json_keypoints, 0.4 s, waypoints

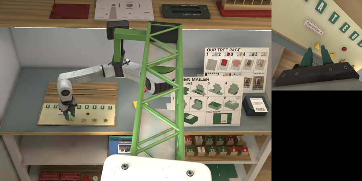R 451 489 846, 0 -1 -100, 78 -63 1, 31. Base. Camera -715 33 2225, 72 5 -69, 10 -99 3
{"arm": {"points": [450.6, 490.2, 965.5, 431.0, 505.4, 845.4, 470.6, 473.3, 845.7]}, "base": [0.0, 0.0, 0.000]}

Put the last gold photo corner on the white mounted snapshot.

{"arm": {"points": [451.7, 488.9, 940.1, 432.1, 504.3, 820.0, 471.7, 472.3, 820.2]}, "base": [0.0, 0.1, 0.000]}
